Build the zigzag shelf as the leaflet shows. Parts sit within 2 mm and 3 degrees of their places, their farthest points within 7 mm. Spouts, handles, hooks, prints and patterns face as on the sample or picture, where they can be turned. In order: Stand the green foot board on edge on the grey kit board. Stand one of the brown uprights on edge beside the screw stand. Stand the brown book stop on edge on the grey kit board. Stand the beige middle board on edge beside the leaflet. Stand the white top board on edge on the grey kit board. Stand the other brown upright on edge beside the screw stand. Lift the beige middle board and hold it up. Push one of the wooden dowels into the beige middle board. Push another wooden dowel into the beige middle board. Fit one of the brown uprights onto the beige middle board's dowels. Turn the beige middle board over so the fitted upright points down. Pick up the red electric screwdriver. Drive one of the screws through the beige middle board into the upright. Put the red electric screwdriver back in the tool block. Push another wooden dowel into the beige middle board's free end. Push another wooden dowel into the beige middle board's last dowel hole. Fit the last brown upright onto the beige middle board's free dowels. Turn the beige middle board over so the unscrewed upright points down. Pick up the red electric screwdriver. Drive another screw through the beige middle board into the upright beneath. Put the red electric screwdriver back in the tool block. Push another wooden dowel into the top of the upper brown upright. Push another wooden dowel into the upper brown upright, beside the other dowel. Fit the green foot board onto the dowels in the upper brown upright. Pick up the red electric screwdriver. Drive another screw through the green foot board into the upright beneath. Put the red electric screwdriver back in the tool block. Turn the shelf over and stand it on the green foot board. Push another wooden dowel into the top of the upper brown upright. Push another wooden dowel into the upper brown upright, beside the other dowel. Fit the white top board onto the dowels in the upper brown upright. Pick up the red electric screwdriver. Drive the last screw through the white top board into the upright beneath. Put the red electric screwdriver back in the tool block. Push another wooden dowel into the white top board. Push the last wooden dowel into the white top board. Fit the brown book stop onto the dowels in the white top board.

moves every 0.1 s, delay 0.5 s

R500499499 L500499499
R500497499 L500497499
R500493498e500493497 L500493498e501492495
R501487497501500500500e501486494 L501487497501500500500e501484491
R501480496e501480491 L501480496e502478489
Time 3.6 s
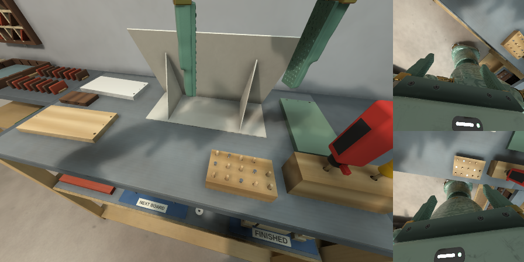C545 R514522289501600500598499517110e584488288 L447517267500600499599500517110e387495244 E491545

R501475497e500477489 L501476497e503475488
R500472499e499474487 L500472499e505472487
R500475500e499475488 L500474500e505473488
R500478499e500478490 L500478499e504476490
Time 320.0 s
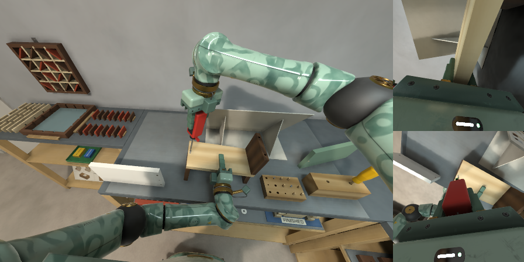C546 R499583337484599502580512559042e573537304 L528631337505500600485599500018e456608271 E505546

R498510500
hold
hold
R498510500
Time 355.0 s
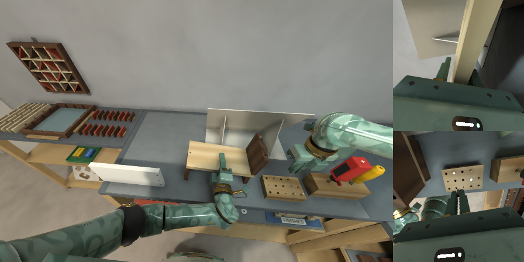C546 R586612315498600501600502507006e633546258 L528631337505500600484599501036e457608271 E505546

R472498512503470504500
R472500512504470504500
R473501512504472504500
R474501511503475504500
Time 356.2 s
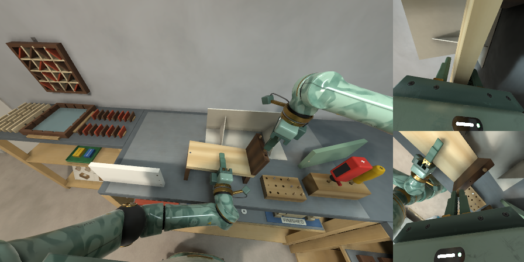C546 R560598325484599501556508583006e623547276 L528631337505500600484599501036e457608271 E505546

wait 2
R502502498499499500500
R505505496
R506508495499500500500
R505508496
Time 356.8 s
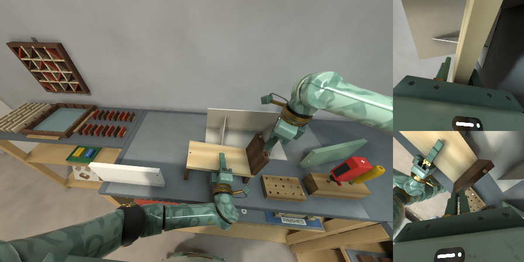C546 R560598325485599502556507583006e623547275 L528631337505500600484599501036e457608271 E505546

R503508498
R500508499
R499507499
R499506500
hold
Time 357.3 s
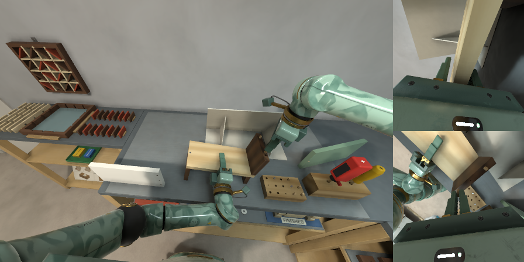C546 R562600324485599500555508583006e624548274 L528631337505500600484599501036e457608271 E505546

R499503501
hold
hold
R500501500500500500511
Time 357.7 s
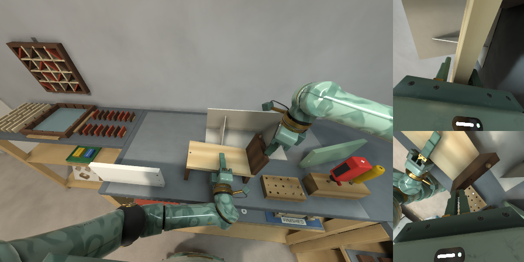C546 R562603324485599500555508583006e624549274 L528631337505500600484599501036e457608271 E505546

hold
hold
hold
R500497499
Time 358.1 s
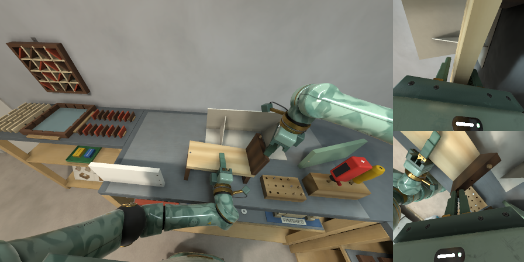C546 R562604324484599500555508583006e624550274 L528631337505500600484599501036e457608271 E505546

R501490500
R502484500
R502487499
hold
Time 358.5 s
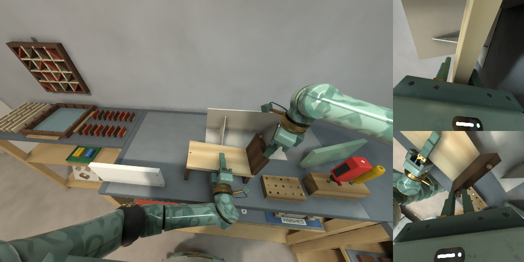C546 R562604324484599500555509583017e624550274 L528631337505500600484599501036e457608271 E505546

R500499500
R500499500500500500483
hold
hold
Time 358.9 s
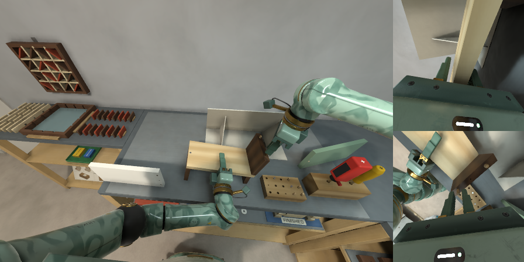C546 R563600324484599500555508583017e625547273 L528631337505500600484599501036e457608271 E505546

R499500500
hold
R499503500
R499506500
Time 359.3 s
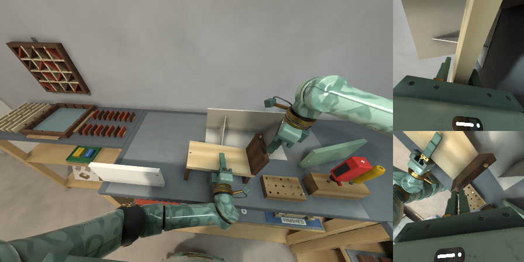C546 R563599324484599500555509583000e625547273 L528631337505500600484599501036e457608271 E505546

R499508499
R498509499
R498510499
R498512500
R498512500
